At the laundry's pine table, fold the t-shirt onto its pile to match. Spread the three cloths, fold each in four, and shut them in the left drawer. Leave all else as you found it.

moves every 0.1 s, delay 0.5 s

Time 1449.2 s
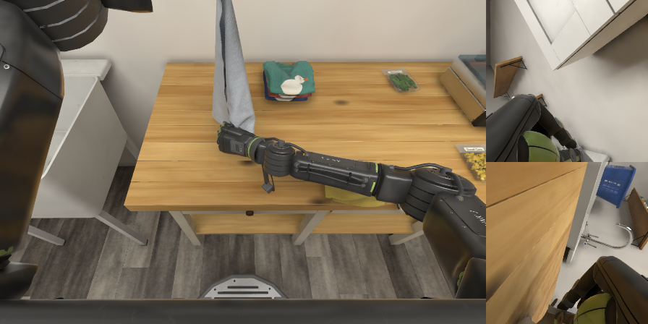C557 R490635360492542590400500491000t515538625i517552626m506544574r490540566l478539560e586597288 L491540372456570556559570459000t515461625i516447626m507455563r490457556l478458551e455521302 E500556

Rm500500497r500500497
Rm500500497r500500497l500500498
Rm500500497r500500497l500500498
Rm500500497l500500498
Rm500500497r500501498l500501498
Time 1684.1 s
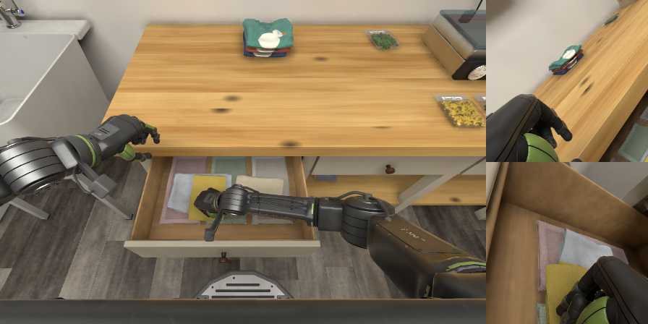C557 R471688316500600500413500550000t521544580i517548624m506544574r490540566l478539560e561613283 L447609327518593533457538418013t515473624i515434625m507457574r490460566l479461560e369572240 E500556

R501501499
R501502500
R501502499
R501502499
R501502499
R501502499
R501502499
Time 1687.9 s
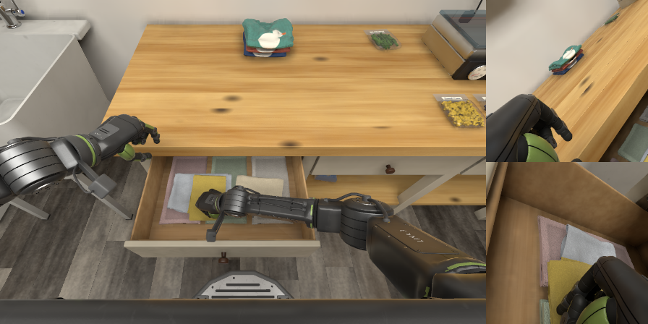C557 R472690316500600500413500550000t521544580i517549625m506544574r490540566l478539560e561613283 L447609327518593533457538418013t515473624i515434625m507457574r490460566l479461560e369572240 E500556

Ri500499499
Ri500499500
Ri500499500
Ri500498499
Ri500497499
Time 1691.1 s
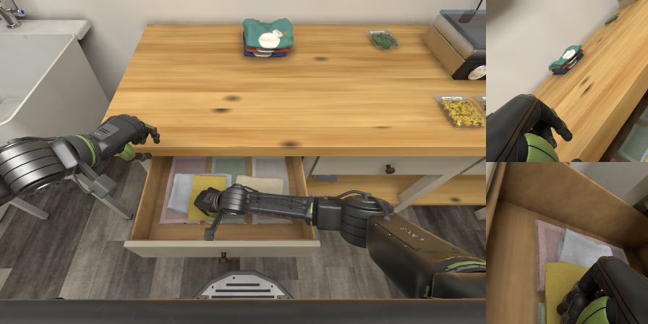C557 R471687317500600500413500550000t521544580i517550625m506544574r490540566l478539560e561613283 L447609327518593533457538418013t515473624i515434625m507457574r490460566l479461560e369572240 E500556

R489499502
R486498503
R484498503
R483499503
R481499504
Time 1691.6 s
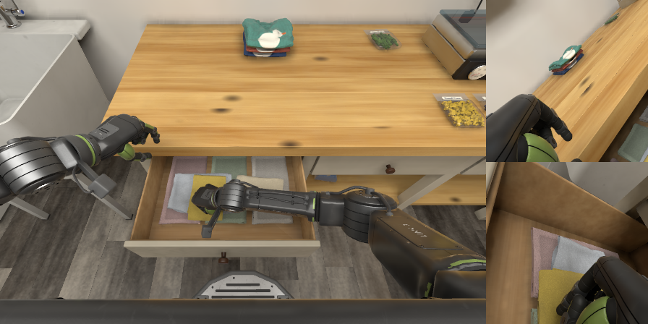C557 R469682317500600500413500550000t521544580i517548625m506544574r490540566l478539560e562611285 L447609327518593533457538418013t515473624i515434625m507457574r490460566l479461560e369572240 E500556

R481499504
R482499504
R483499504
R485499504
R488500503
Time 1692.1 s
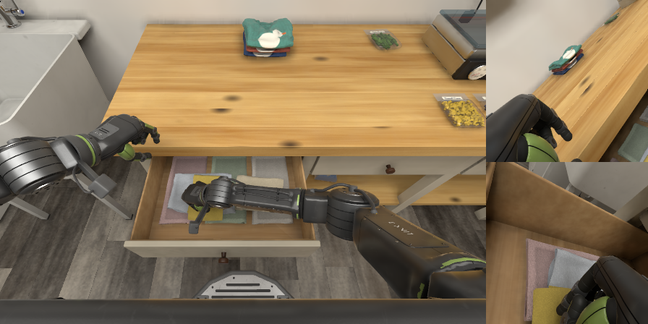C557 R461682319500600500413500550000t521544580i517548625m506544574r490540566l478539560e554610286 L447609327518593533457538418013t515473624i515434625m507457574r490460566l479461560e369572240 E500556

R491502502
R494508501
R497512499
R500513498
R501511498
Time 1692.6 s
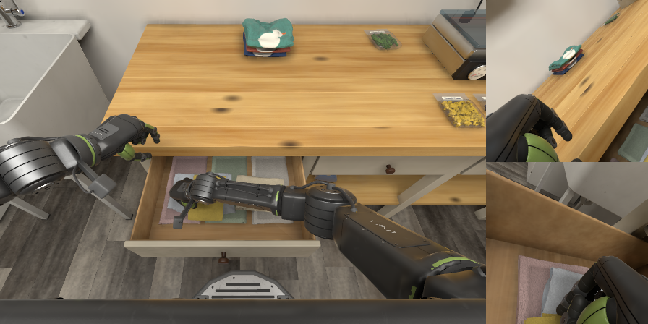C557 R452682322500600500413500550000t521544580i517548625m506544574r490540566l478539560e542609287 L447609327518593533457538418013t515473624i515434625m507457574r490460566l479461560e369572240 E500556

R502508498
R502505497
R501502497500499500500
hold
R502499498500500500500
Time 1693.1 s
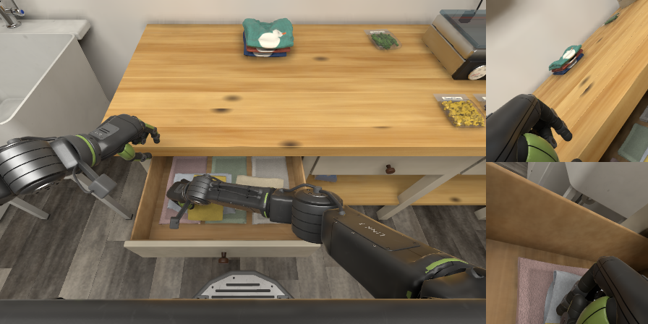C557 R449687323500600500413500550000t521544580i517548625m506544574r490540566l478539560e536608285 L447609327518593533457538418013t515473624i515434625m507457574r490460566l479461560e369572240 E500556

hold
hold
hold
R503499498
R505499498
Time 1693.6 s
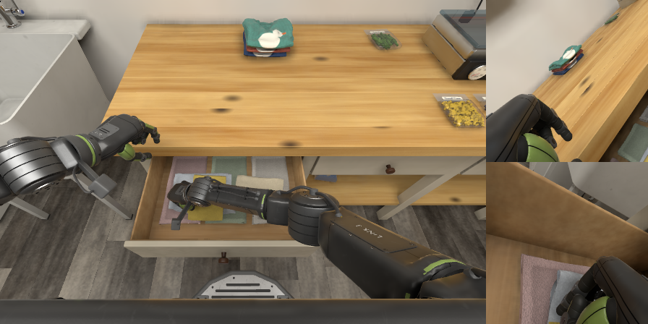C557 R449689323500600500413500549000t521544580i517548625m506544574r490540566l478539560e534609284 L447609327518593533457538418013t515473624i515434625m507457574r490460566l479461560e369572240 E500556

R506499498
R506499498
R506499497
R506500498
R504500498
hold
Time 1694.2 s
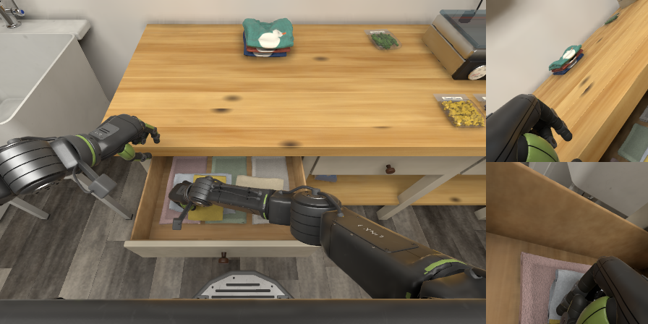C557 R450689323500600500413500549000t521544580i517548625m506544574r490540566l478539560e535609284 L447609327518593533457538418013t515473624i515434625m507457574r490460566l479461560e369572240 E500556

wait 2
R500499497
R499499498
R498499498
R497499498
R496499498
R497499498
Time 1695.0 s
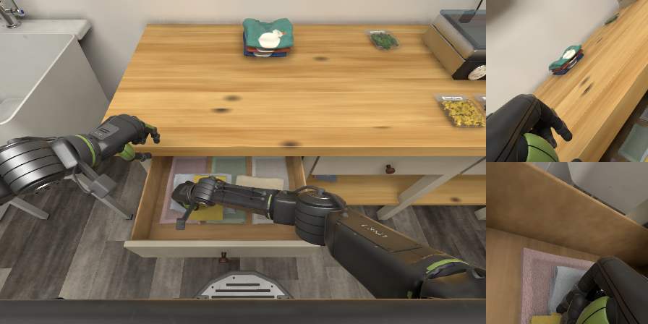C557 R452689323500600500413500549000t521544580i517548625m506544574r490540566l478539560e538610284 L447609327518593533457538418013t515473624i515434625m507457574r490460566l479461560e369572240 E500556

R497499497
R499499497
R500499497
R501499498
hold
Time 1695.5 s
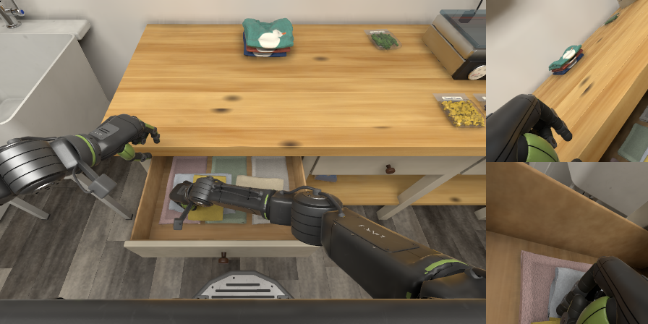C557 R450689323500600500413500549000t521544580i517548625m506544574r490540566l478539560e535609284 L447609327518593533457538418013t515473624i515434625m507457574r490460566l479461560e369572240 E500556

hold
hold
hold
hold
hold
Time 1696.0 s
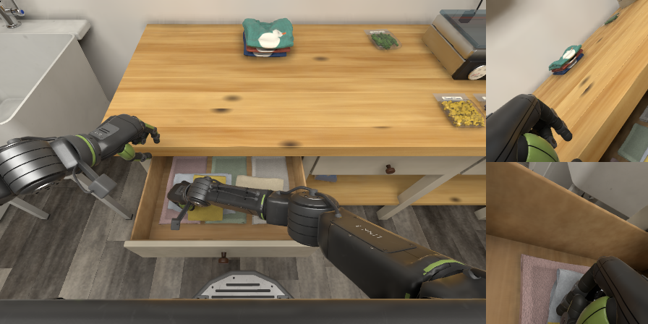C557 R448689323500600500413500549000t521544580i517548625m506544574r490540566l478539560e534609284 L447609327518593533457538418013t515473624i515434625m507457574r490460566l479461560e369572240 E500556

R501495498e498494505 Lt500513500i500487500
R501489498 Lt500525500i500475500
R502482498 Lt500530500i500470500
R503477497 Lt500526499i500477499
R503473495501498499500 Lt500516498i500485498
R505470493503497499500
R509470491504495498500
R513471488504494498500
R515471486505494498500
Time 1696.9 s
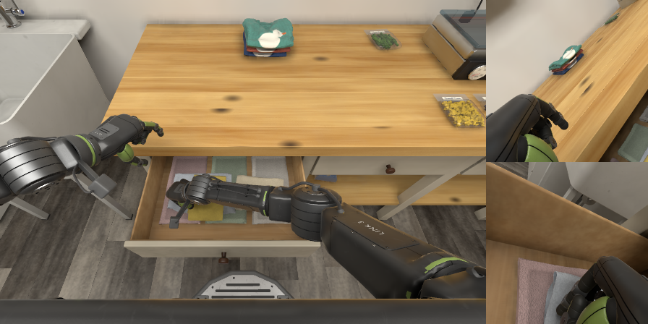C557 R448685323500600500413500549000t521544580i517548625m506544574r490540566l478539560e536607286 L447609327518593533457538418048t515496625i515409626m507457574r490460566l479461560e369572240 E500556

R517473485504495498500
R518476484504494497500
R518479483505494497500e518490509
R517482481509493497500
R518484480512492497500
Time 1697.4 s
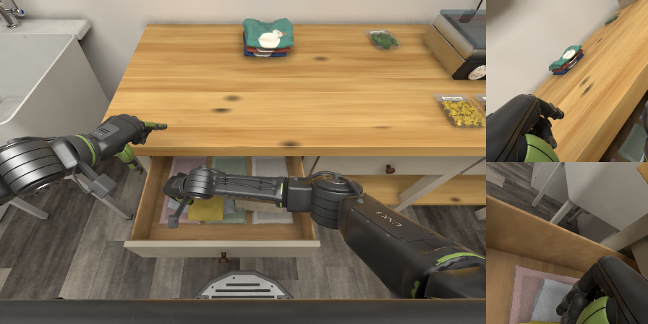C557 R452669320502600506410499543000t521544580i517548625m506544574r490540566l478539560e546605291 L447609327518593533457538418071t515512623i515396624m507457574r490460566l479461560e369572240 E500556

R519485478513491497500
R520486476513491497500
R520488475513492496500
R519490474513492496500
R519491474513491497500
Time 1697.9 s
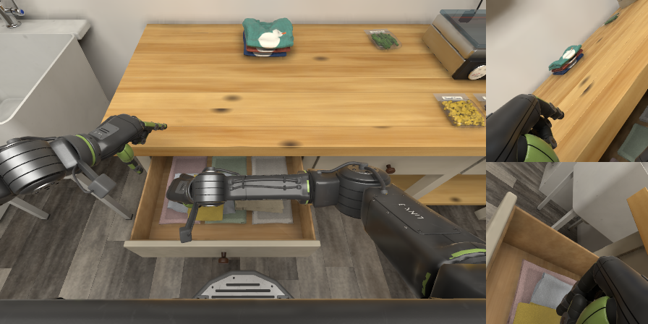C557 R461657312505598517406499533000t521544580i517548625m506544574r490540566l478539560e558601294 L447609327518593533457538418071t515512623i515396624m507457574r490460566l479461560e369572240 E500556

R519494474513492497500
R517498474514492497500
R516501474514492498500e510503494
R515503473514492499500e512505492
R515506472514492500500e513507489
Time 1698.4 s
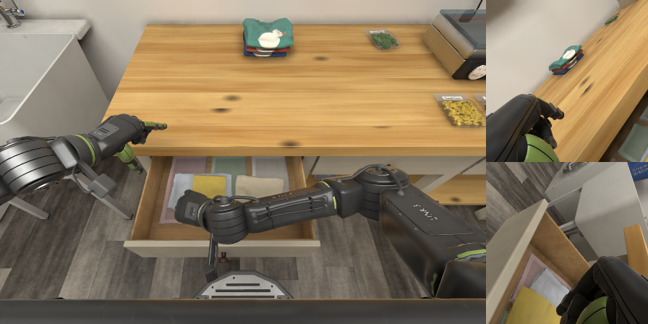C557 R471649301506591542402498517000t521544580i517548625m506544574r490540566l478539560e566601293 L447609327518593533457538418071t515512623i515396624m507457574r490460566l479461560e369572240 E500556

R515509472514492500500e513509487
R514510473514492501500e512509487
R513512477514492501500e511507489
R511514481515492501500e511505489
R510518488515493501500e514506485
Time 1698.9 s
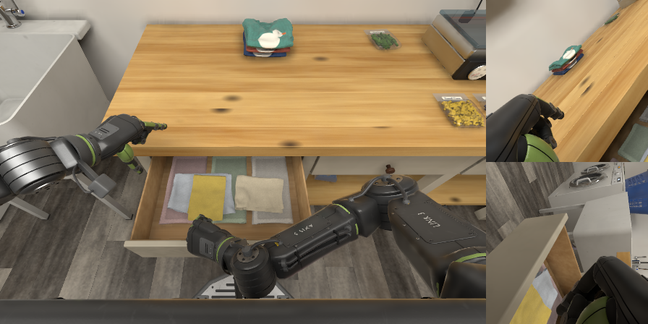C557 R480647289501577564400499502000t521544580i517548625m506544574r490540566l478539560e572605289 L447609327518593533457538418071t515512623i515396624m507457574r490460566l479461560e369572240 E500556

R509523493514494502500e518508480
R509530496514495502500e519511474
R507534497514495503500e515512472
R505530501511496502500e510509479
R503522506506498501500e504504491
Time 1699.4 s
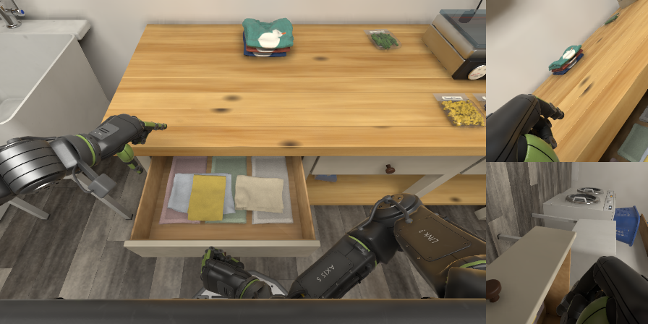C557 R486653276488555582401499485000t521544580i517548625m506544574r490540566l478539560e579612279 L447609327518593533457538418071t515512623i515396624m507457574r490460566l479461560e369572240 E500556

R500513509
R499507509
R500503506
hold
hold
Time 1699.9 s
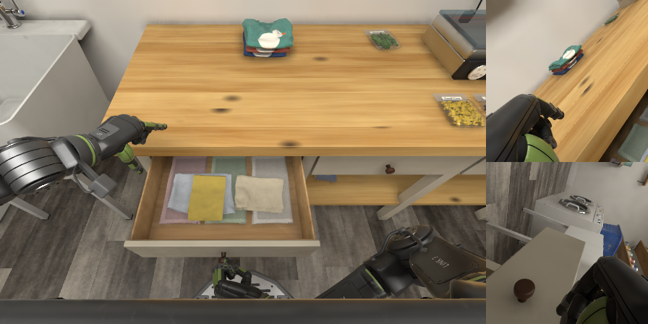C557 R489666275479536591403500478000t521544580i517548625m506544574r490540566l478539560e585617268 L447609327518593533457538418071t515512623i515396624m507457574r490460566l479461560e369572240 E500556

hold
R500500502
R500500505
R501500506
R501500507
R500500507
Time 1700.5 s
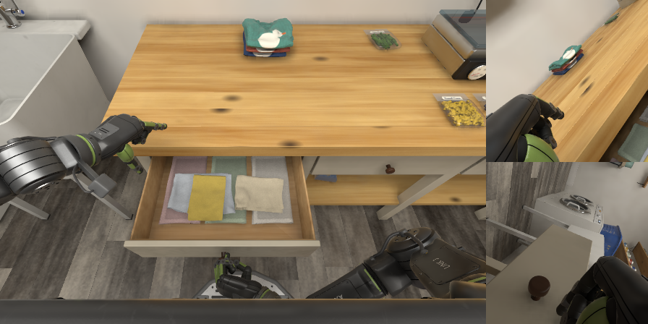C557 R489670279479535591403500477000t521544580i517548625m506544574r490540566l478539560e585617268 L447609327518593533457538418071t515512623i515396624m507457574r490460566l479461560e369572240 E500556

R501500511501500500500i500499500
R501500516
R501500519i500501500
R501500522
R501500525e499490515
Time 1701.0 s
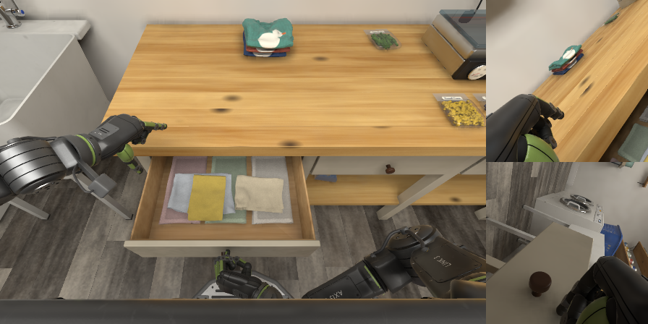C557 R489670281479535591403500477000t521544580i517548624m506544574r490540566l478539560e585616269 L447609327518593533457538418071t515512623i515396624m507457574r490460566l479461560e369572240 E500556

R502500527
R501500527i499503501
R501500527
R502500527
R502500526
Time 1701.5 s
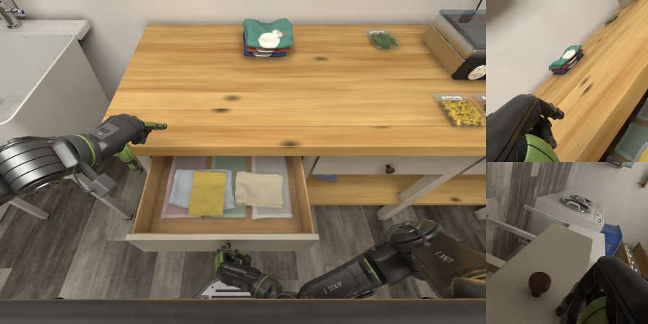C557 R489670287478535591403500476000t521544580i518545624m506544574r490540566l478539560e586615271 L447609328518593533457538418071t515512623i515396624m507457574r490460566l479461560e369572240 E500556

R501500527i499504501e497491513
R501500527e497491514
R501500526e497492512
R501500526e497492510
R501500527i499505502e497492510
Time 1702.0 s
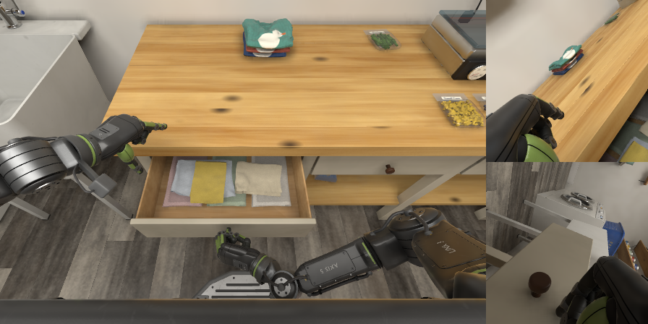C557 R489670299478535591403500476000t521544580i517546624m506544574r490540566l478539560e585611277 L447609328518593533457538418071t515512623i515396624m507457574r490460566l479461560e369572240 E500556

R501500526e496493510
R501500526i499506502
R501499526
R501499526
R500499526
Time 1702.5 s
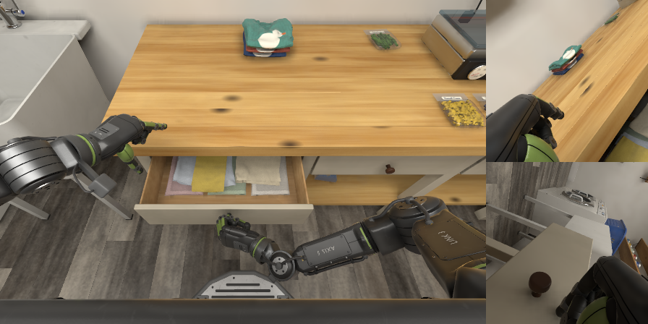C557 R489670309478535591403500476000t521544580i518546624m506544574r490540566l478539560e585608281 L447609328518593533457538418071t515512623i515396624m507457574r490460566l479461560e369572240 E500556

R500499527
R500499526
R500499526e492494510
R500499526e491493511
R500499526e491494509
